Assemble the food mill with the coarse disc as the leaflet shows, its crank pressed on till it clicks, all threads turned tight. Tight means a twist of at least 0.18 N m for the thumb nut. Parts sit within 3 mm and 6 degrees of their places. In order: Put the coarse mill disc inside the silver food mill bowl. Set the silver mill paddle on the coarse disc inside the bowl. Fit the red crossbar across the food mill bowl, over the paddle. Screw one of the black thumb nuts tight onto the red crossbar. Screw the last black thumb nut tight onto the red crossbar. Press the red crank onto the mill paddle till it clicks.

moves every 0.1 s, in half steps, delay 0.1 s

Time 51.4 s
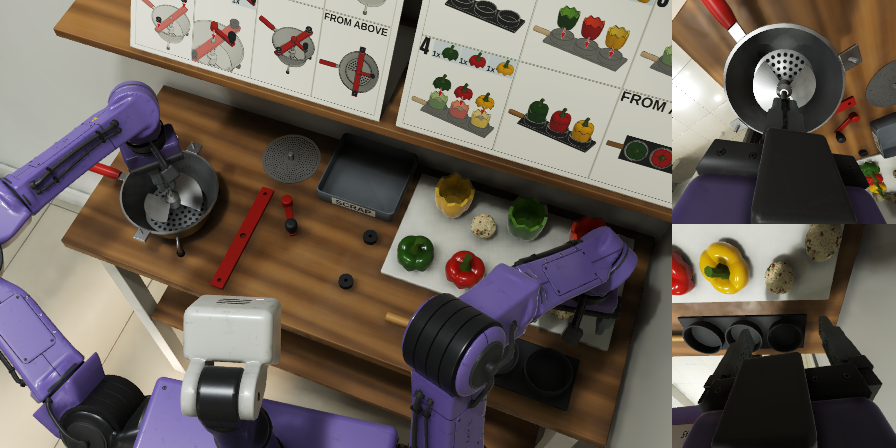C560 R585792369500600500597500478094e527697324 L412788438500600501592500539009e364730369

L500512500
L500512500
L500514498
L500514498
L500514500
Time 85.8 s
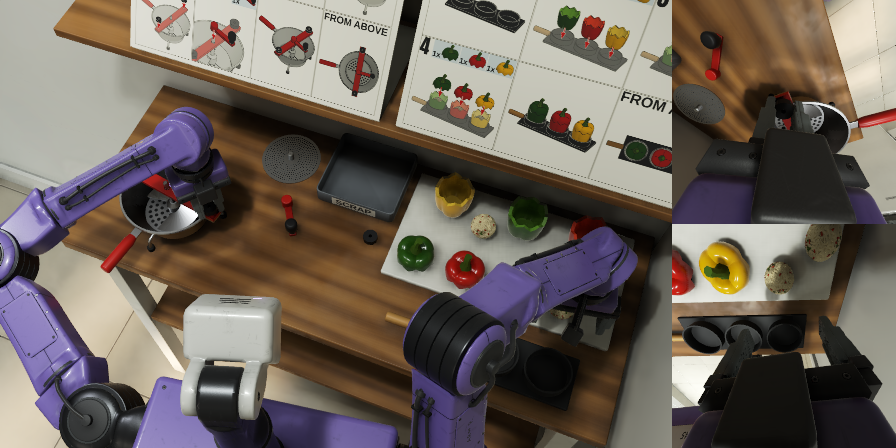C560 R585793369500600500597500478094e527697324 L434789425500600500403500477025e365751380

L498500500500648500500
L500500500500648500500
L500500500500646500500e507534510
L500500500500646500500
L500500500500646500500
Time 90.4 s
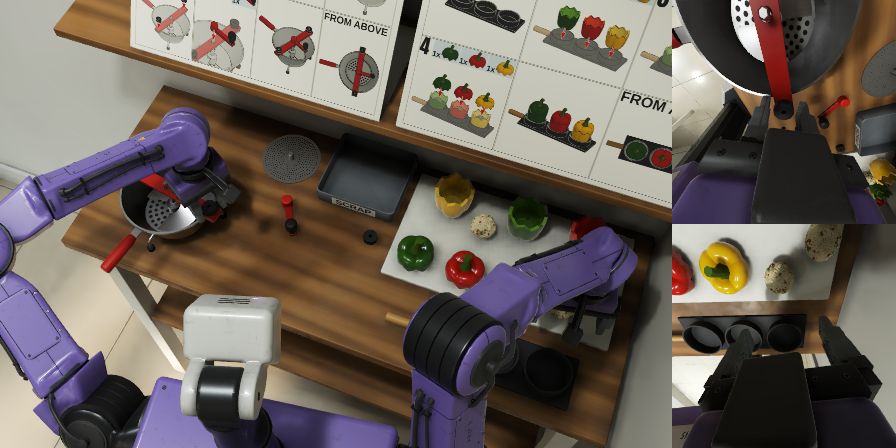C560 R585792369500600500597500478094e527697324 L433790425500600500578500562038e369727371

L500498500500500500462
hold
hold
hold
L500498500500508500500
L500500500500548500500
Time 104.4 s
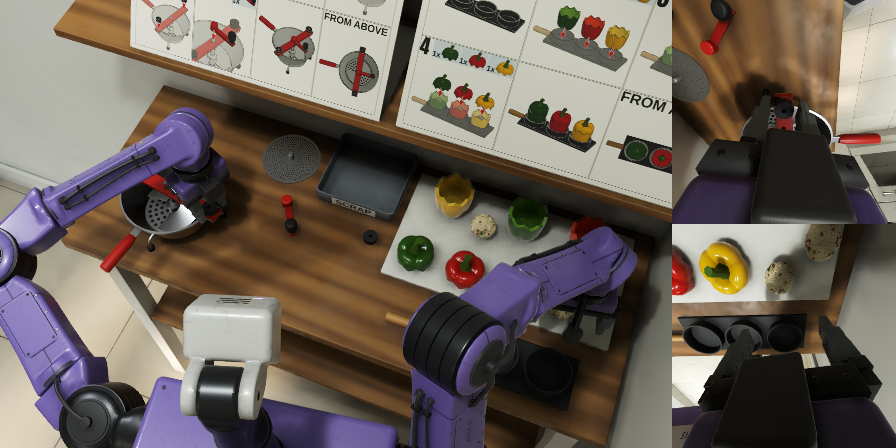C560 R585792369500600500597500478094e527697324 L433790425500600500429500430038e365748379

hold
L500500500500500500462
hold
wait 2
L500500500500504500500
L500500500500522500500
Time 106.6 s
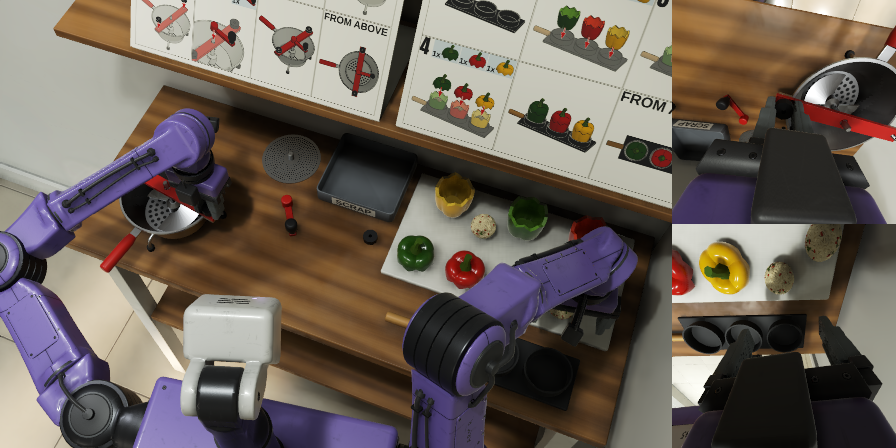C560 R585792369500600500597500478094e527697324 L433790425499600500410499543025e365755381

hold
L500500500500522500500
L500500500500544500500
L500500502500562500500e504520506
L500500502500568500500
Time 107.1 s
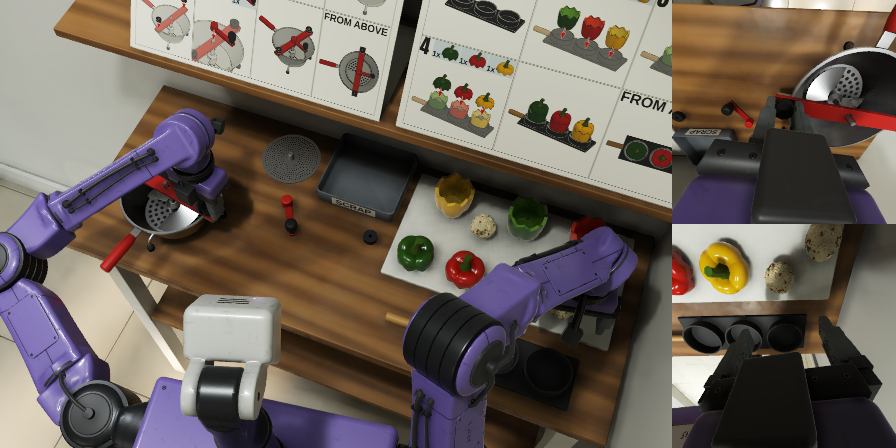C560 R585793369500600500597500478094e527697324 L433790425499600500420499560025e365756381

L500500502500568498500
L498500500500568498500
L498500500500568500500
L498500500498570500500
L500500500498570500500
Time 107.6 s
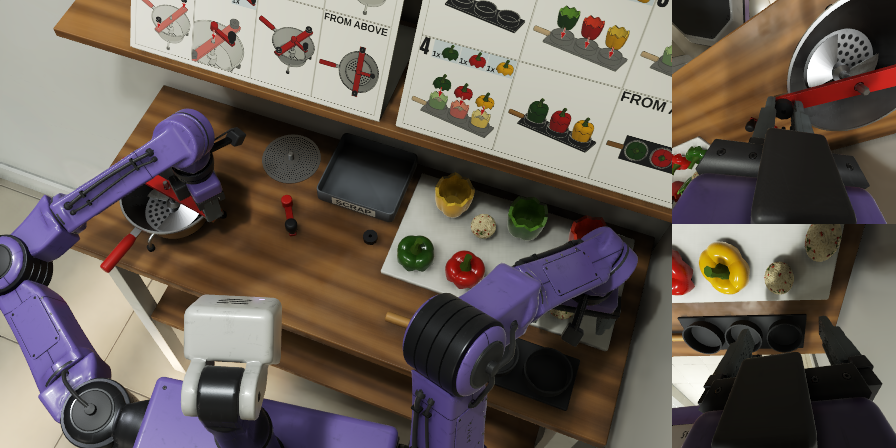C560 R585793369500600500597500478094e527697324 L434790425500600500458499591025e366760382

L498500500500568500500e506520506
L498500500500568500500
L500500500498568500500
L500500500498568500500
L500500500498564500500
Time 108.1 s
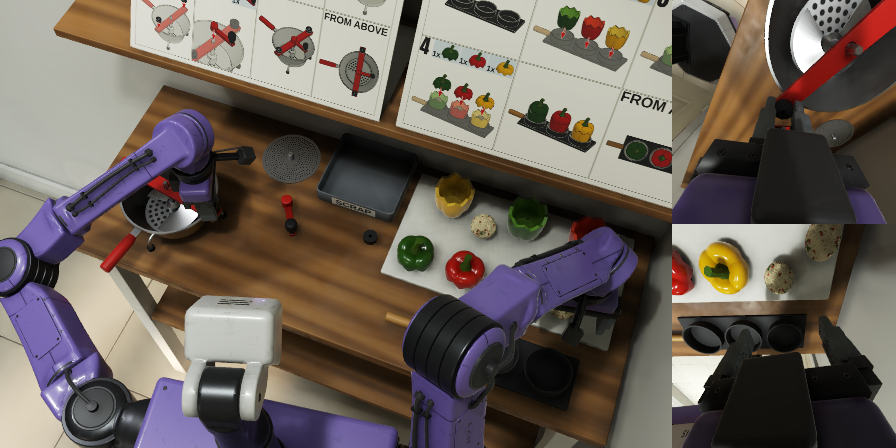C560 R585792369500600500597500478094e527698324 L434790425500600501507499600025e367764382

L498500500498546500500
hold
hold
L498500500500502500500
hold
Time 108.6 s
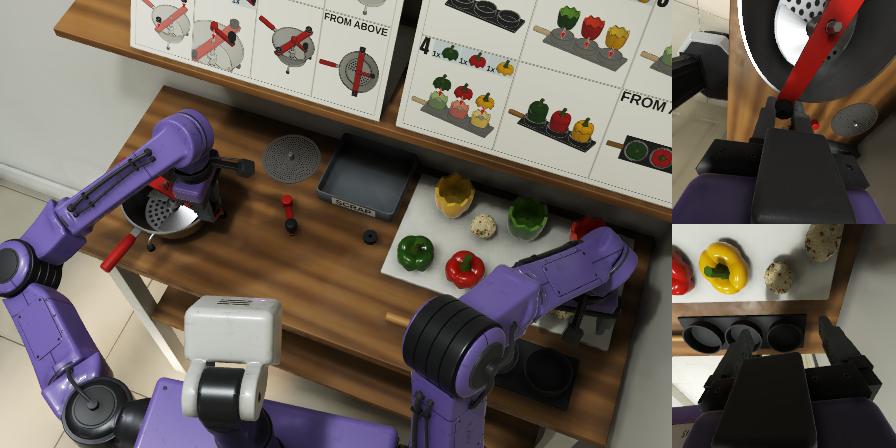C560 R585793369500600500597500478094e527698324 L434790425500600500527500596025e367765383

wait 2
L498500502500500500513
L498500502500492502500
L498500502500452502500e498490500
L498500500500406500500
L498500500500370500500
L498500500498356500500e491466493
L500498500500352500500
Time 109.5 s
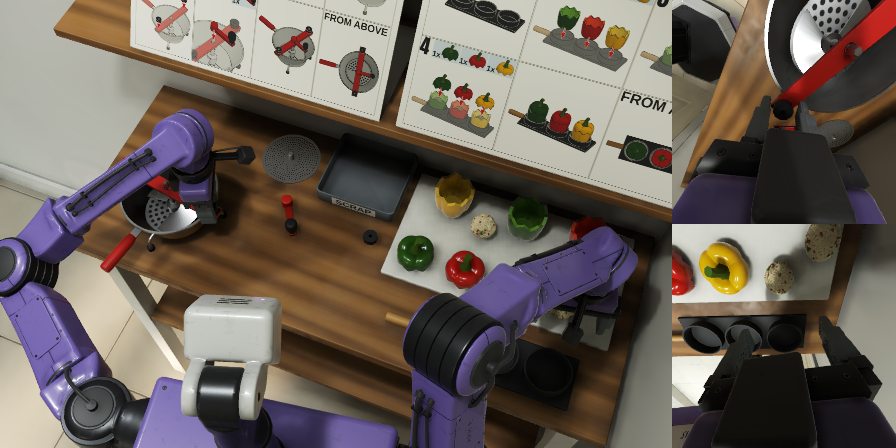C560 R585792370500600500597500478094e527697324 L433790425500600500476500597038e366761382

L500498500500352500500
L500500500500352500500e495466492
L500500500500352500500
L500500500500352500500
L500498500500352500500e497470492
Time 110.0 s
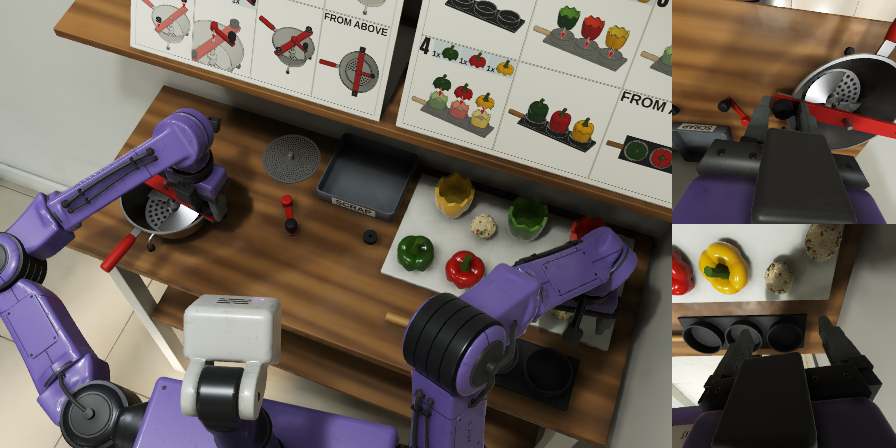C560 R585793369500600500597500478094e527697324 L433790425500600500403500526038e365753380

L500498500500352500500
L500500500500352500500
L502500500500352500500e499470492
L502500500500352500500
L500500498500352500500
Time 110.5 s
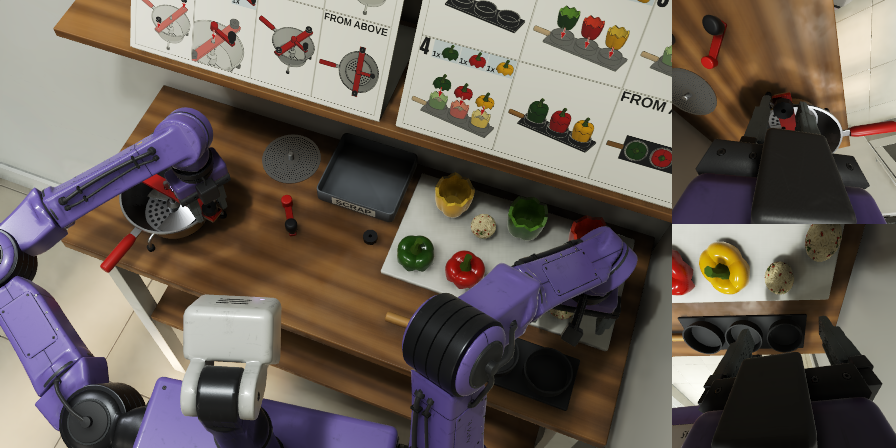C560 R585792369500600500597500478094e527697324 L433790425500600500431500427038e365747378

L500500500500352500500e501468490
L500498500500352500500
L500498500500352500500e503472492
L500498500500352500500
L500500500500352500500
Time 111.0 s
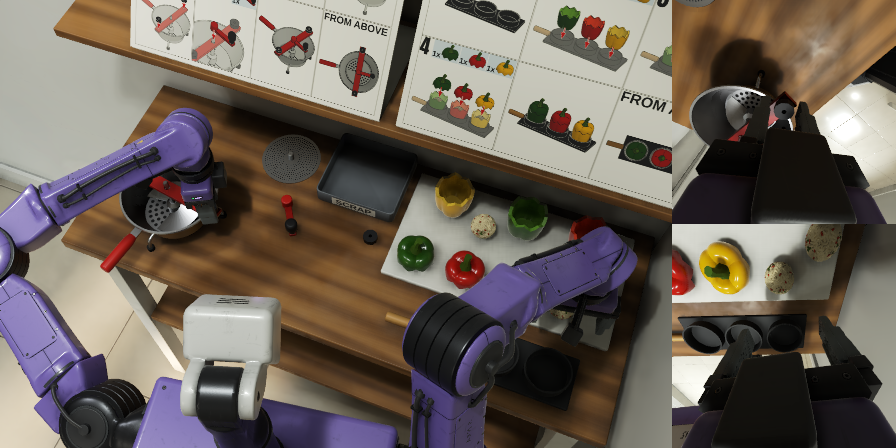C560 R585792369500600500597500478094e527697324 L433790425500600500531500405038e365740376

L500500500500352500500e507466489
L500500500500360500500
L500500500500398500500
hold
hold
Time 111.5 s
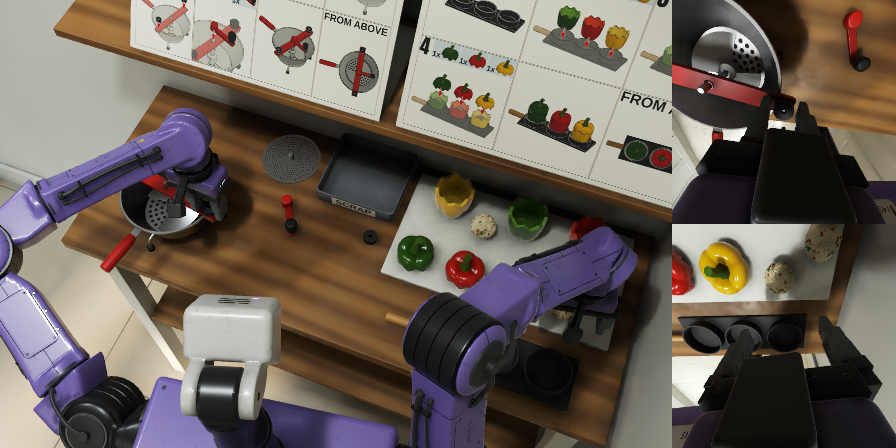C560 R585792369500600500597500478094e527697324 L433790425500600500595500469038e367734374

hold
hold
L500498498500500500462
L500498498500504500500
L500498498500524500500
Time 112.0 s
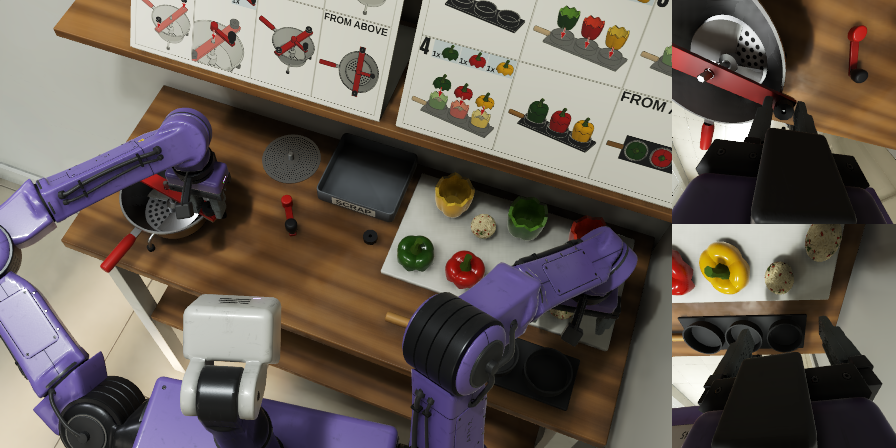C560 R585793369500600500597500478094e527697324 L433790425500600500596500473027e367734374

L498498500500550500500e494518504
L498498500500568500500
L500500500500576500500
L500500500500578500500
L500500500500578500500e497520508
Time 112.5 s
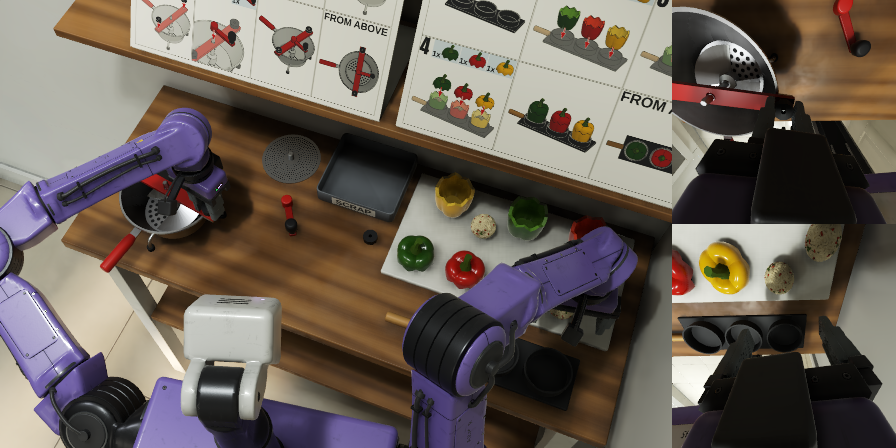C560 R585792369500600500597500478094e527697324 L433790425500600500575500434026e366737375

L498500500500576500500
L498500500500576500500
L498500500500576500500
L498500500500578500500e498520506
L498500500500578500500
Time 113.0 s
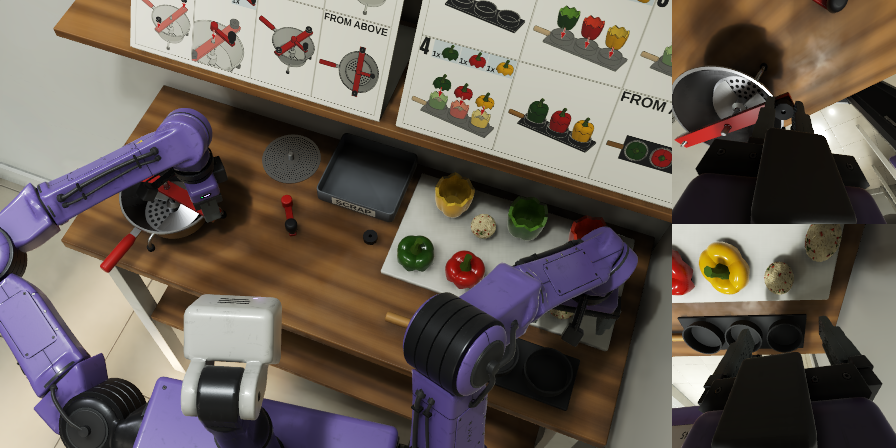C560 R585793369500600500597500478094e527697324 L433790425500600500529500404026e365741376

L498500500500578500500
L498500500500576500500
L500500500500576502500e501518508
L500500500500578502500
L500500502500578500500
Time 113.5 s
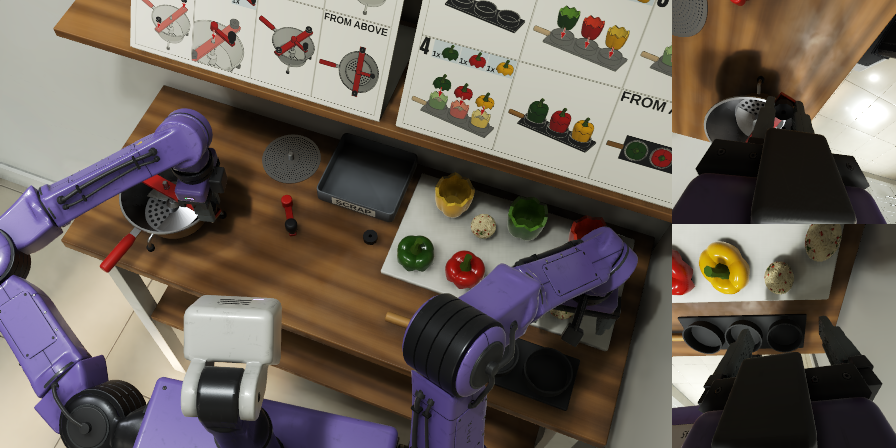C560 R585792369500600500597500478094e527697324 L433790425500600500474500403026e364745378

L498498502500578500500
L498500502500578500500
L498500502500580500500e500518506
L500500502500580500500
L504500500500582500500
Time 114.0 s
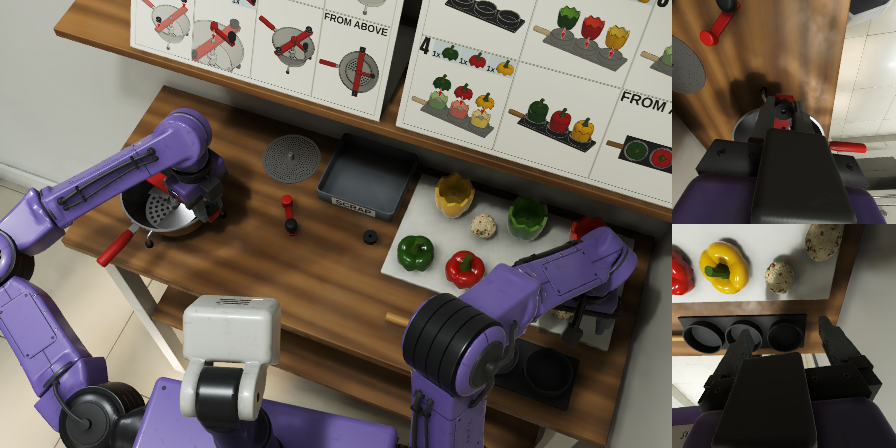C560 R585792370500600500597500478094e527697324 L433790425500600500427500432026e364748378

L504500498500578500500
L504500498500578500500e505518508
L502500498500578500500
L502500500500576500500
L502500500500578500500
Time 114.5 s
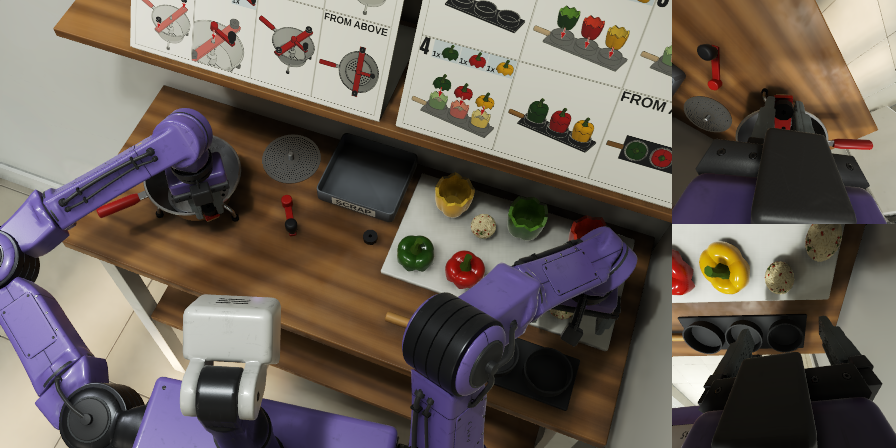C560 R585792369500600500597500478094e527697324 L433790425500600500402500481027e364752379

L504500500500578500500e505520508
L504500500500576500500
L502498498500554500500
L500498498500530500500
hold
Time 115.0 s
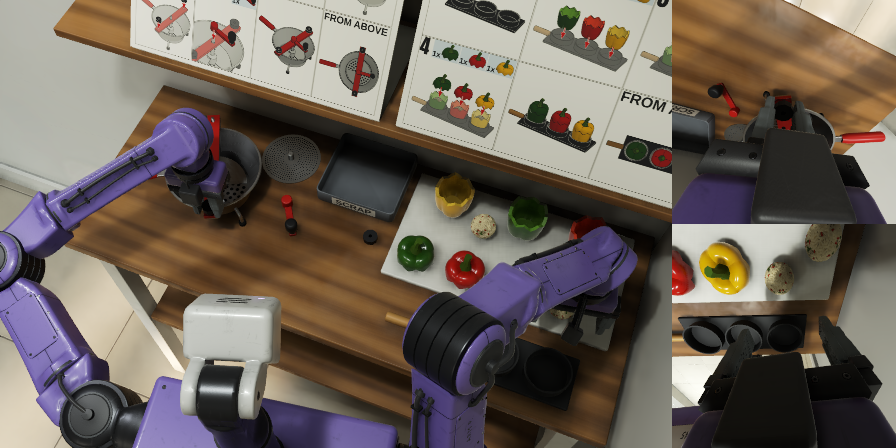C560 R585792370500600500597500478094e527697324 L433790425500600500403500525027e365755380

hold
hold
L502498500500502500511
L500498500500500500500
hold
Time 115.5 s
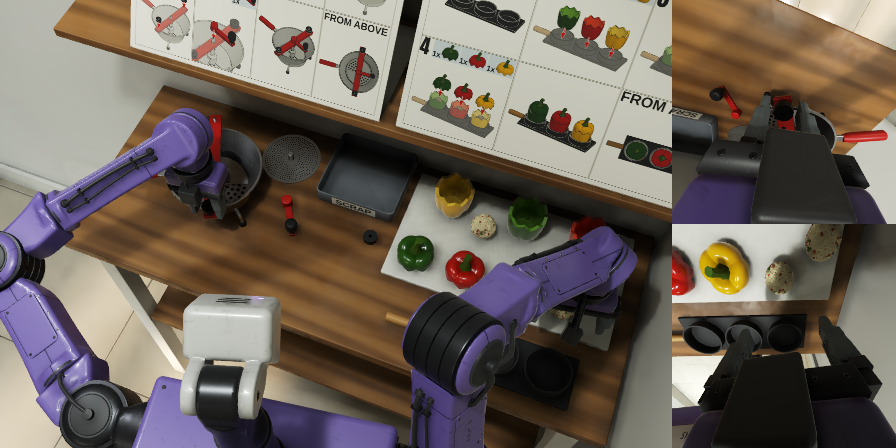C560 R585792369500600500597500478094e527697324 L433790425500600500404500527038e365754380

L498494500
L498472500
L496450502500494500500
L485444511500476500500
L469454520500452500500
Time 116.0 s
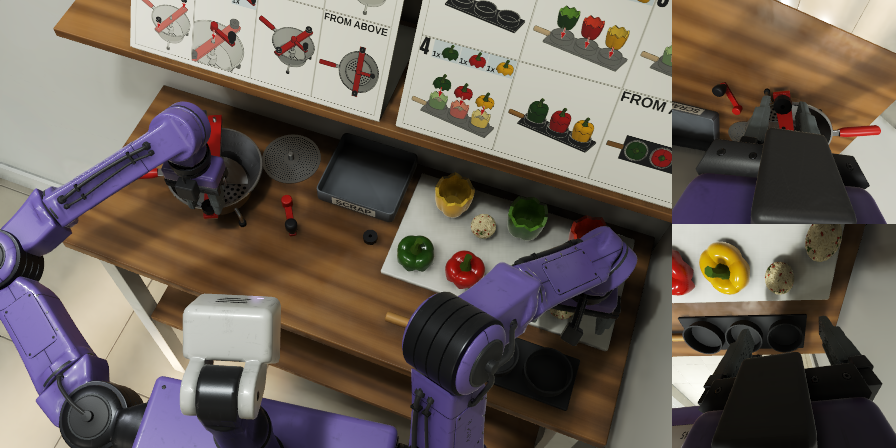C560 R585792369500600500597500478094e527697324 L432784425500600500403500523038e365751380

L451478536500422500500
L433502547500398500500e485490485
L426518554500384500500e483500485
L420524558500378500500e483504487
L420524558500376500500e485500487
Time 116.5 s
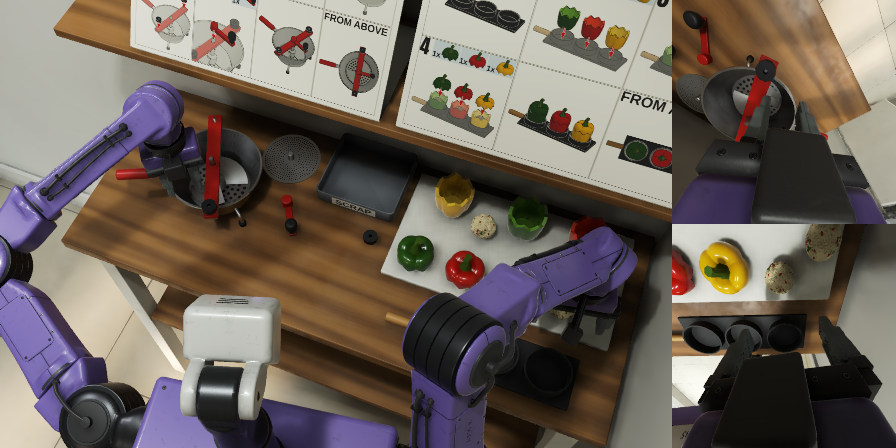C560 R585793369500600500597500478094e527697324 L420783435500600500411500455038e362749377

L420524558500376500500e489498491
L420524556500376500500e494498494
L422524556500378502500e498502498
L432522549500394502500e500498498
L445518540500414502500e502498500
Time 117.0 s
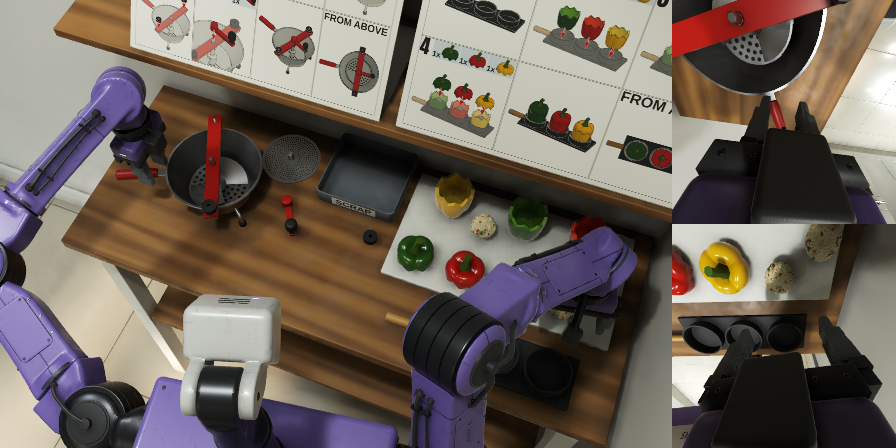C560 R585793369500600500597500478094e527697324 L403788446500600499478499402038e361749376

L466510525502446500500
hold
hold
hold
hold
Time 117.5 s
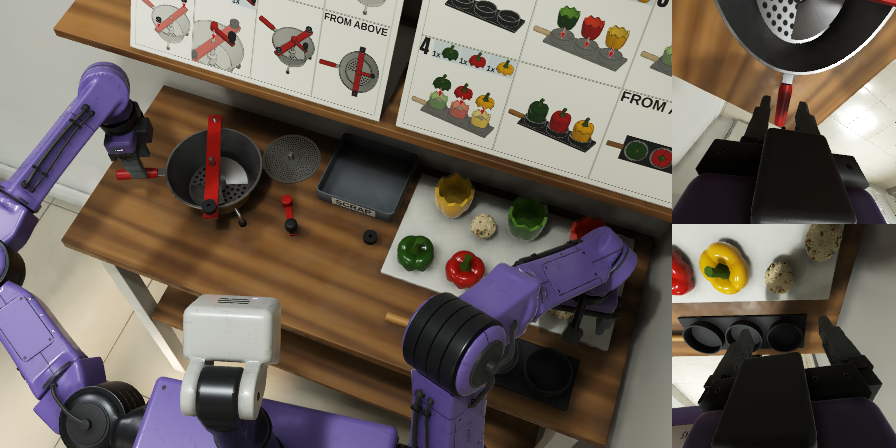C560 R585792369500600500597500478094e527697324 L399790450500600500502500400038e361748376

L500520498
L498540498500498502500
L498552498
L498548498
L498534498
L500518498500500498462
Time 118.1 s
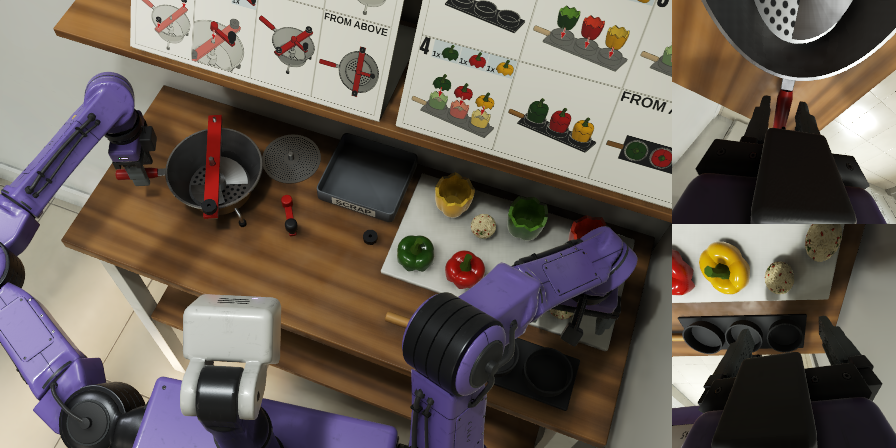C560 R585792369500600500597500478094e527697324 L399797449499600500502500400038e360750375

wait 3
L500500500500502500500
hold
hold
L497500488500494500500
L492500475500486500500
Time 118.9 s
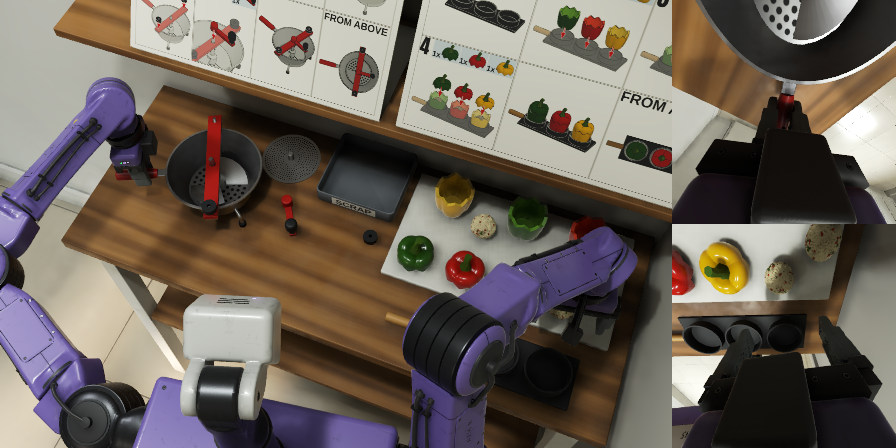C560 R585792369500600500597500478094e527697324 L398799449500600500503500400020e359751375

L486500451500472500500
L481500433500460500500
L480500419498452500500
L482500415498448498500
L487500413498446498500
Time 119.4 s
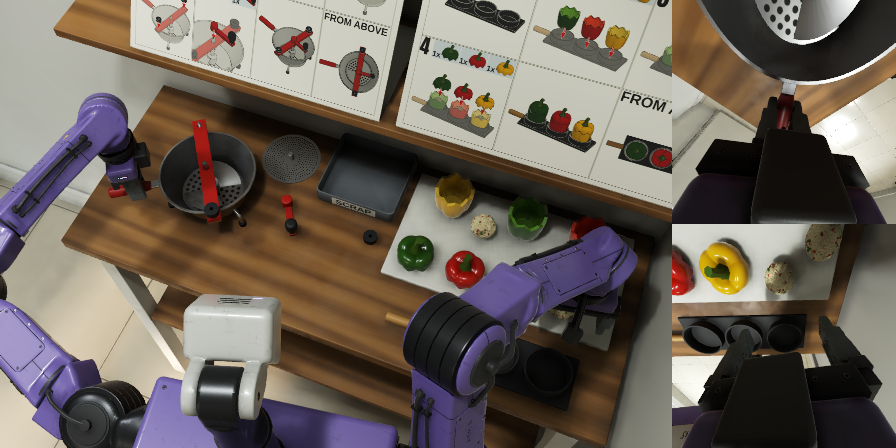C560 R585792369500600500597500478094e527697324 L395799438499600501528501404020e351752365

L491500410498444498500
L497500410498440498500
L501500410498440498500
L507500413498438498500
L512500419498440498500
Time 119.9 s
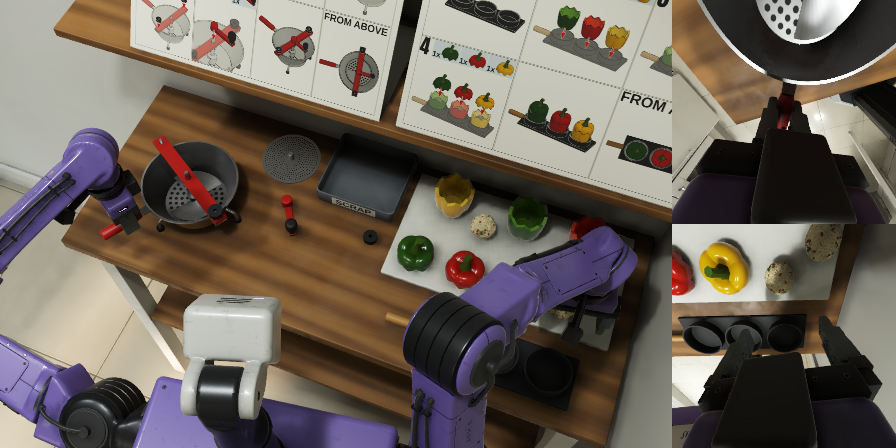C560 R585793369500600500597500478094e527697324 L394799421499600501563501422020e344756355

L513500435498450498500
L512500451498462498500
L508500471500478498500
hold
hold
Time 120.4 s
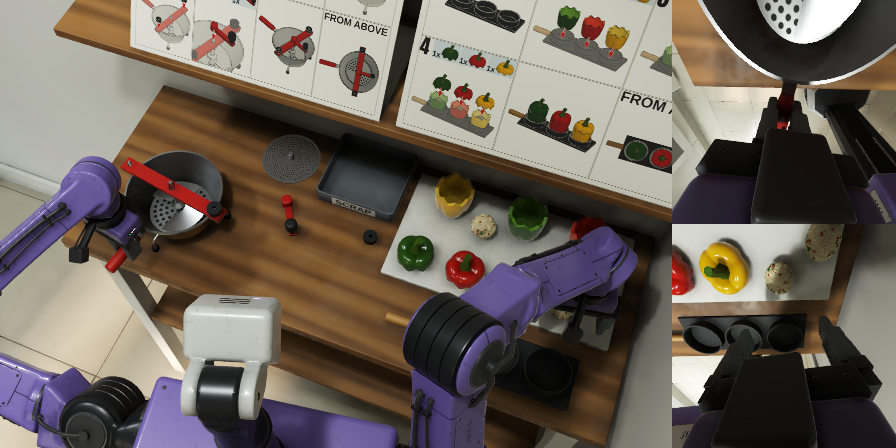C560 R585793369500600500597500478094e527697324 L396799409499600500585501448020e341760348

L502500498
L502500498500500498500
hold
L502500498500500498516
L500500500500502500500
L500498500
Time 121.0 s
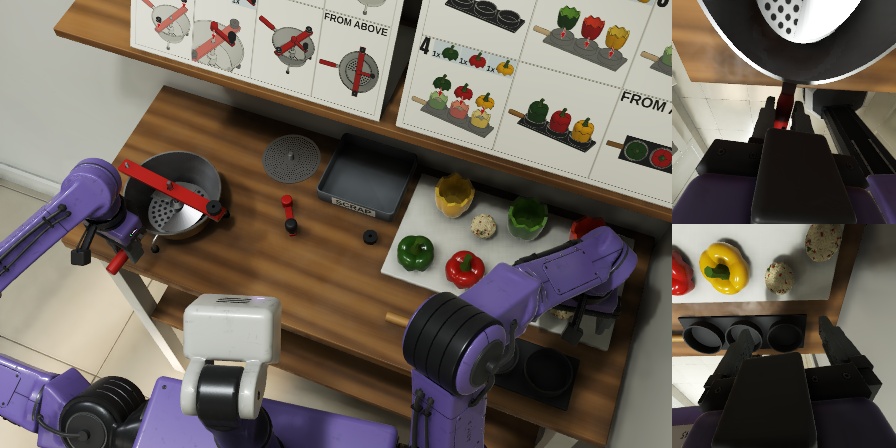C560 R585793370500600500597500478094e527697324 L397799408499600500586501450036e341761348

hold
L500482502
L502456500
L516434501500498500500
L544426501500496500500
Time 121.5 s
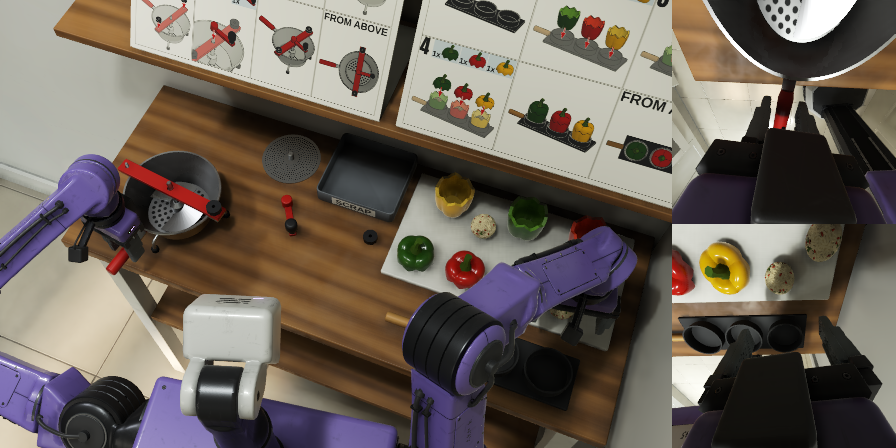C560 R585792369500600500597500478094e527697324 L397793408499600500586501449036e341759349

L583442506500494500504e535446560
L621470507500490500500e550438576
L649496509500488500500e567438591
L663514510500486498500e584440596
L667520511500486498500e598444597
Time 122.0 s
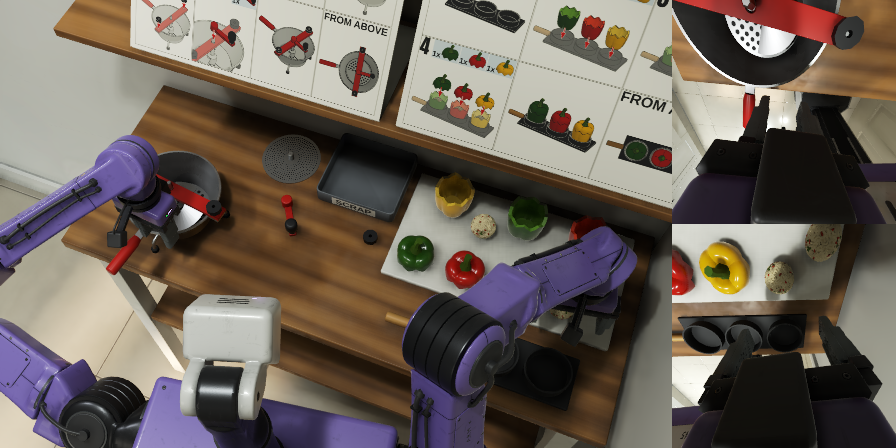C560 R585792369500600500597500478094e527697324 L421787410498600500589502455040e352746365

L669524511500486498500e609450592
L669526513502488498500e621460587
L670528517502488496500e630470580
L668528521502486496500e640480572
L666526523502486496500e645488561
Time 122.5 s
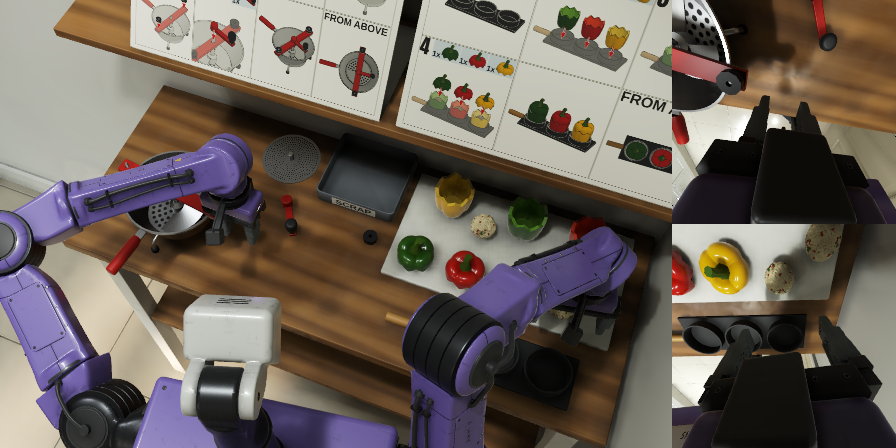C560 R585792369500600500597500478094e527697324 L455792413499600500593501464040e378737383

L666524525502486498500e652496549
L668522525502486498500e657502536
L669522527502486496500e662512524
L667526529502486496500e667522511
L644538527502488496500e646532501
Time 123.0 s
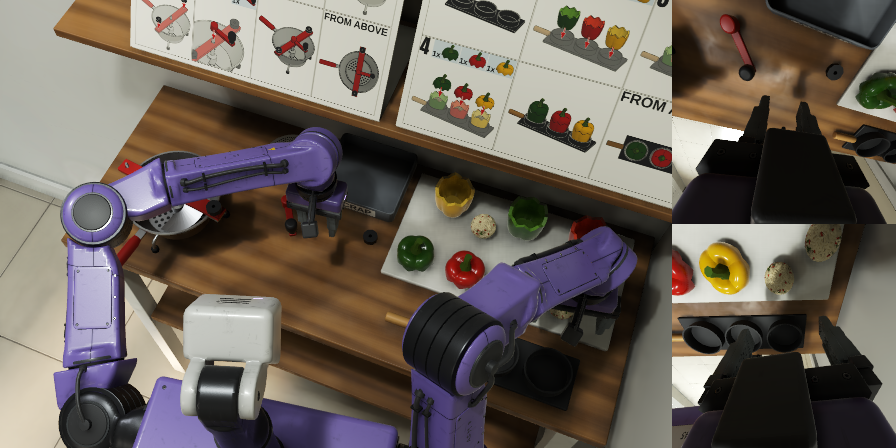C560 R585793369500600500597500478094e527697324 L490797419499600499597501474040e411738391

L610556522502492498500e614542497
L569560515e568540497
L533542508502498498500
hold
hold
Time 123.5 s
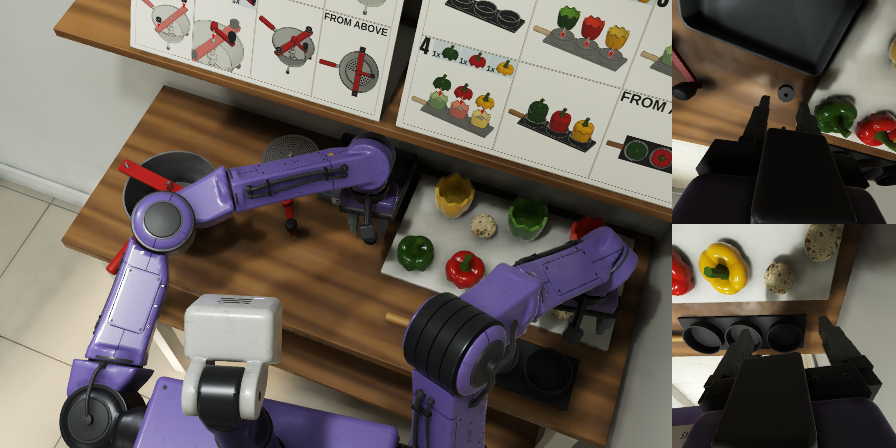C560 R585793370500600500597500478094e527697324 L505806422500600499598500478040e428744391

hold
L500500502
hold
L500504502
L504522502
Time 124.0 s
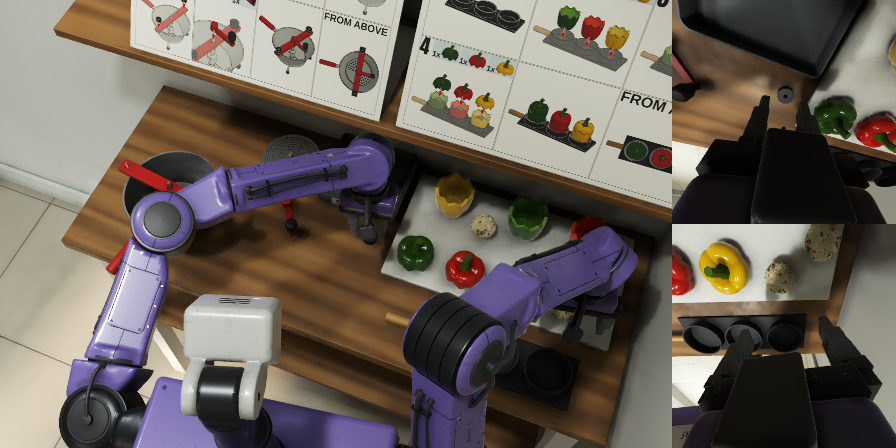C560 R585793369500600500597500478094e527697324 L505806422500600500598500478040e427744391

L506544504
L506556502
L502554502
L500534500e498518504
L500518500502500500460e498514504
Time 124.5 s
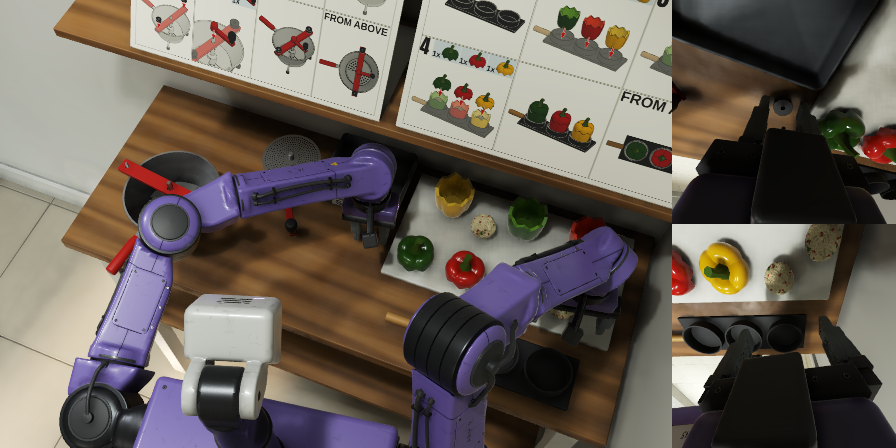C560 R585793370500600500597500478094e527697324 L506815422500600499598500478040e429748391

hold
hold
hold
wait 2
L496468500500498500500
L488436501500496500500
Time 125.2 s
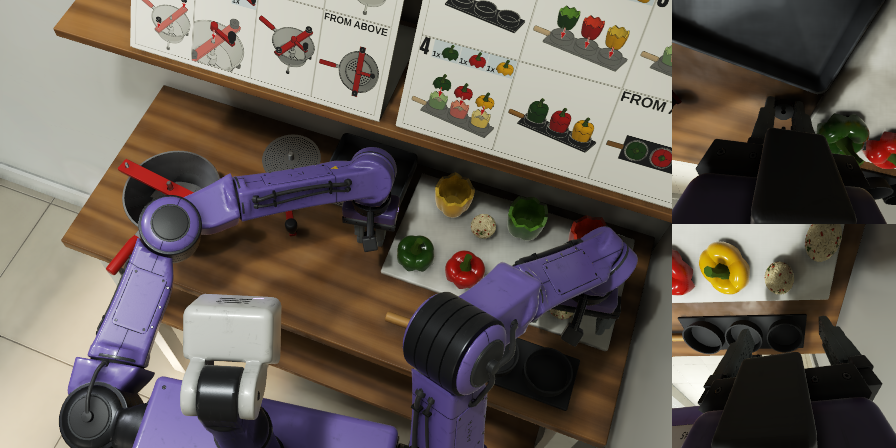C560 R585793369500600500597500478094e527697324 L506815422500600500598500478027e428749392

L458408501502484500500
L424404500502470500500e421436496
L386420503502454500500e387438495
L360438505502444500500e369446490
L344454510502438500500e362450480
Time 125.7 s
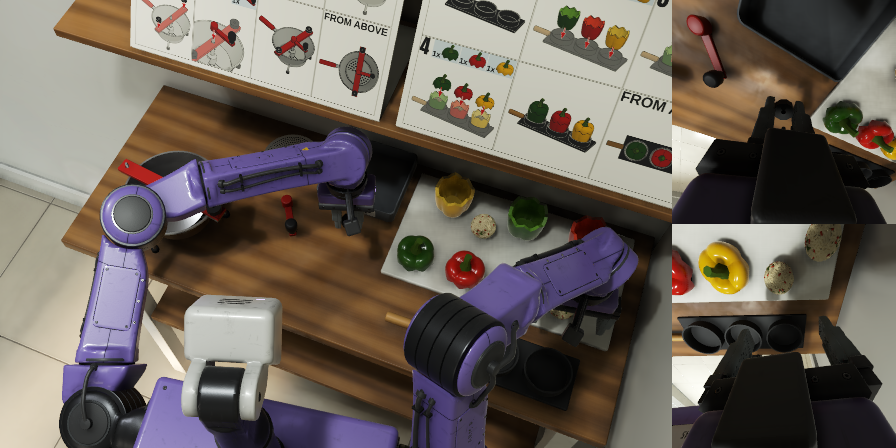C560 R585793369500600500597500478094e527697324 L490798423501600503600499500027e412737390

L340460512500436502500e365458470
L341458516500434502500e375464461
L341456522500432502500e384472457
L344454530498432502500e394478452
L344454538498432502500e406486453
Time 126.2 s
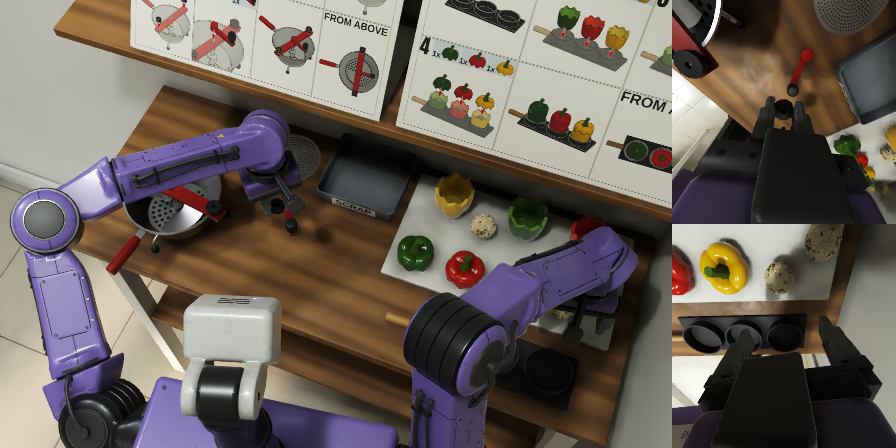C560 R585792369500600500597500478094e527697324 L457789427499600504589499546027e385729383

L347456544498432500500e420492454
L347458548498430500500e428496455
L347462552498430500500e439500461
L348466556498430500500e449504466
L348470558498430500500e460506473
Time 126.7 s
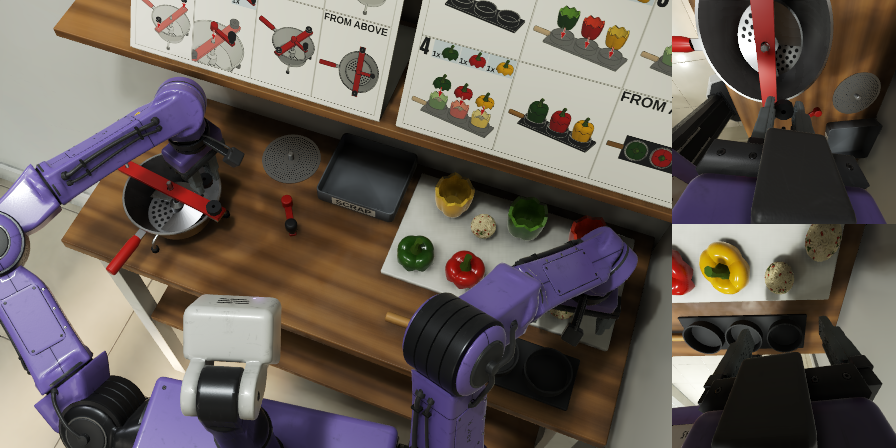C560 R585792369500600500597500478094e527697324 L426780437499600502557499582027e370729374

L348476558498430500500e468508478
L350484558498432500500e475510486
L356498555500434498500e479514494
L385524545500448500500e482520497
L418544532500462500500
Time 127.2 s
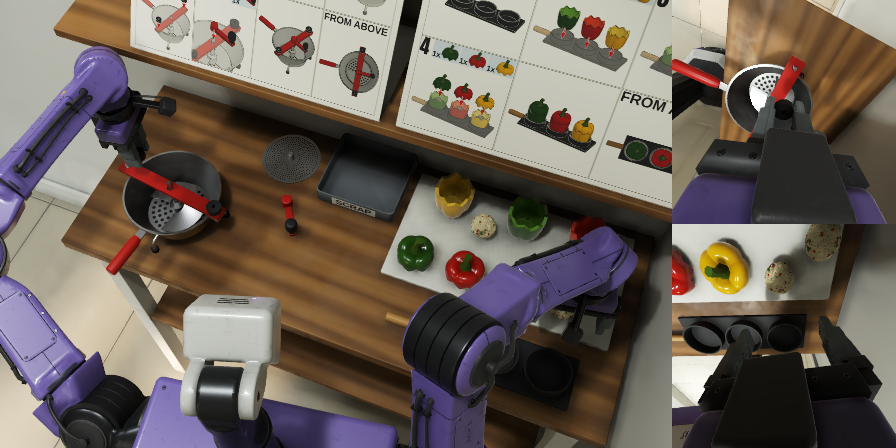C560 R585792369500600500597500478094e527697324 L396778448500600500513500599027e364731371

L455542517
hold
hold
hold
hold
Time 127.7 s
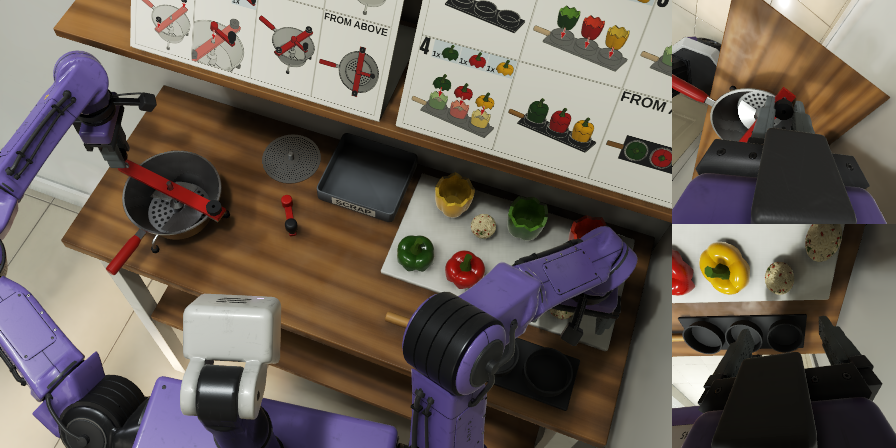C560 R585792369500600500597500478094e527697324 L391783450500600500505500600027e363733371

hold
L504500502
L510498503
hold
hold
hold
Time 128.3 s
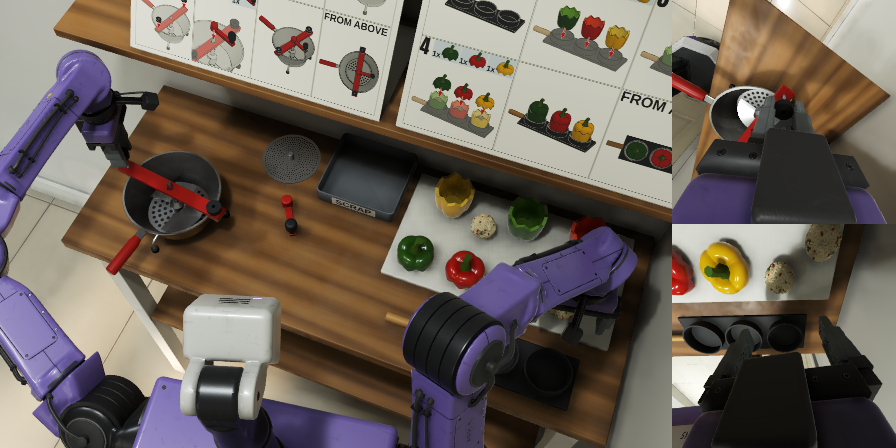C560 R585793369500600500597500478094e527697324 L392783450500600500505500600027e364733372

hold
L500502500
hold
L502506502
L502508502
L500512500
L500514500
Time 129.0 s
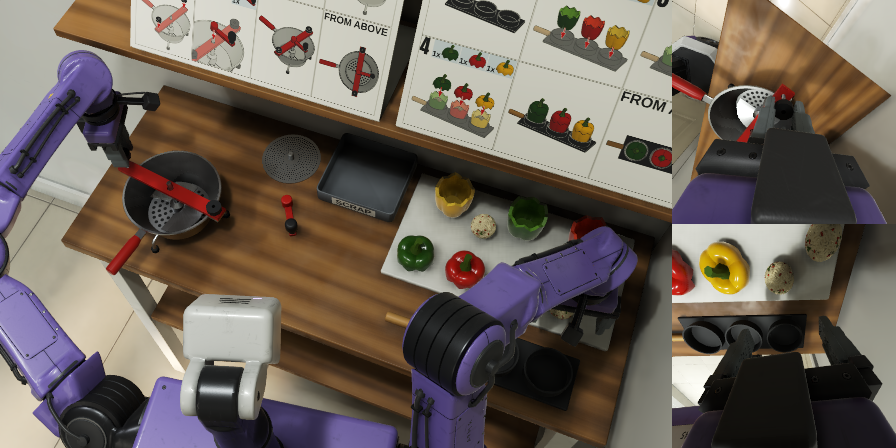C560 R585792369500600500597500478094e527697324 L392784451500600500505500600027e364733372

L500514498
L500514500
L500514500
L500514500
L500514500
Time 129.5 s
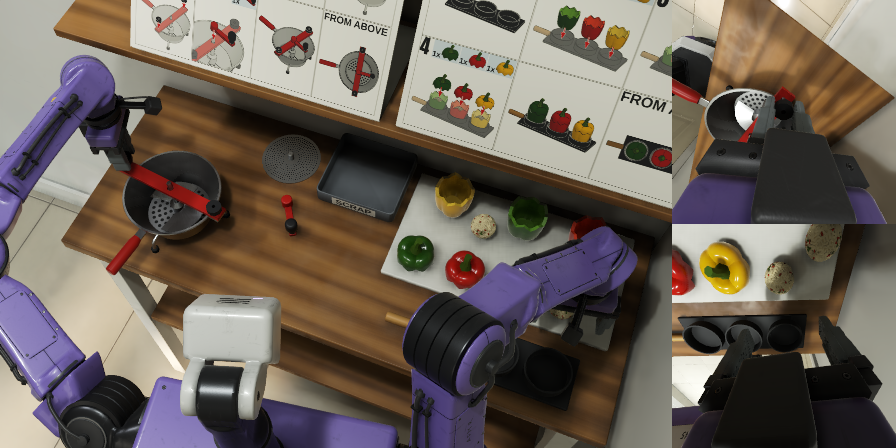C560 R585792369500600500597500478094e527697324 L392787451500600500505500600027e364734372

L500512500
L500514500
L500516500
L500502502500500500500
L500502500
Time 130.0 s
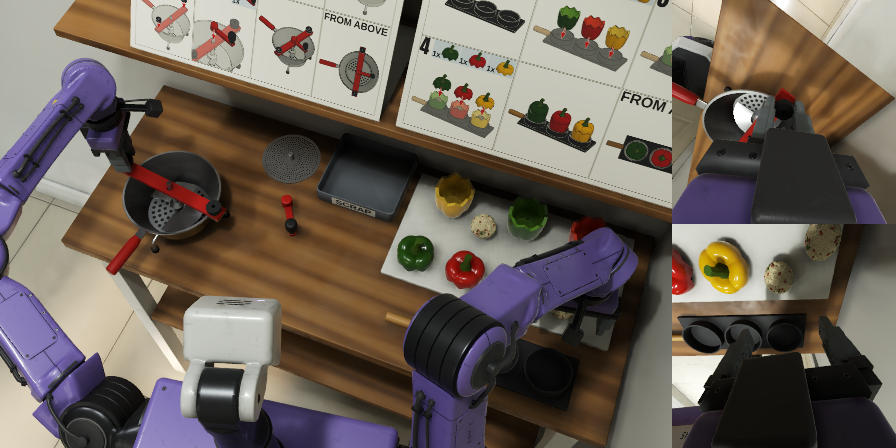C560 R585792369500600500597500478094e527697324 L392788451499600501505499600027e363734372

hold
hold
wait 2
L500504500498500500500
L500508500
hold
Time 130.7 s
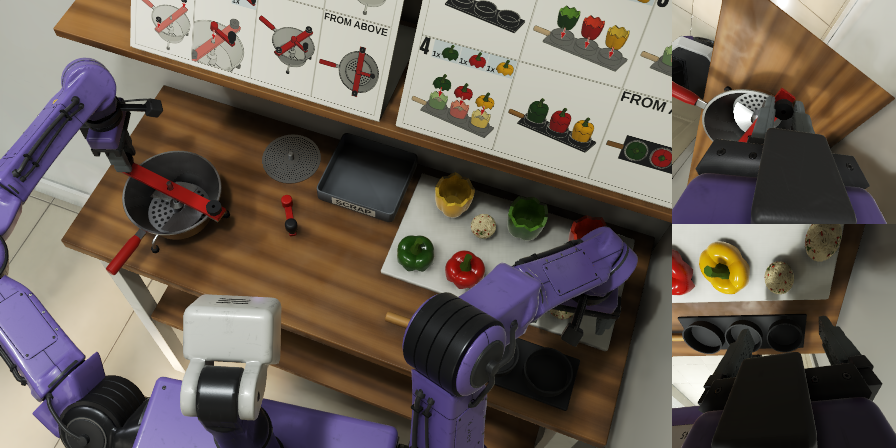C560 R585792369500600500597500478094e527697324 L392788451499600500505500600027e363734372

L498508500
L498508500498500498500
L498508498
hold
L500508498
hold
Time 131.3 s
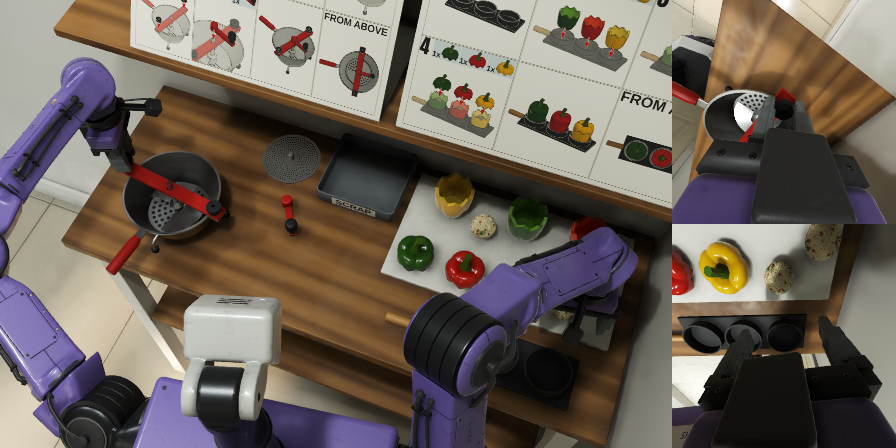C560 R585792369500600500597500478094e527697324 L392788451500600500505500600027e364734372

L502508498
L502508500
hold
L502508502
L500508502
hold
L500508500
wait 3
L500486500
L500470500
